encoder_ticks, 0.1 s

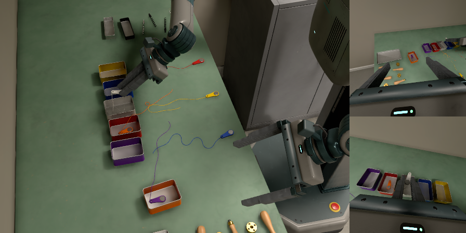R joints 75 26 -84 105 -151 79 76, 757 -53 940, 76 7 -65, 10 -100 0, 20. L joints 17 69 19 138 -102 88 42, 506 406 1114, 71 -21 -67, -11 -98 18, 128. Torso joints 680. Camera 731 818 1896, -10 -60 -79, -98 18 -1
2905,2340,1096,3242,332,2949,2913,20,2244,2832,2270,3624,891,3054,2526,128,680

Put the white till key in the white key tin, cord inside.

2870,2334,1073,3188,310,2891,2914,19,2243,2831,2271,3624,890,3054,2525,128,681
